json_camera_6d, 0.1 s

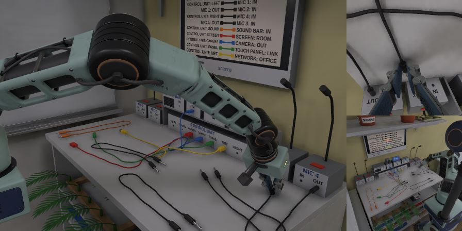R 284 203 861, 35 63 69, -79 -19 58, 13. Base. Camera 1309, 0 -95 -32
{"arm": {"position": [0.284, 0.203, 0.861], "rotation": [-0.496, 0.751, -0.436, -0.795, -0.190, 0.577], "gripper": 0.013}, "base": [0.000, 0.000, 0.000]}

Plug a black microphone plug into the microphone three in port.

{"arm": {"position": [0.283, 0.202, 0.862], "rotation": [-0.499, 0.748, -0.438, -0.795, -0.193, 0.575], "gripper": 0.000}, "base": [0.000, 0.000, 0.000]}
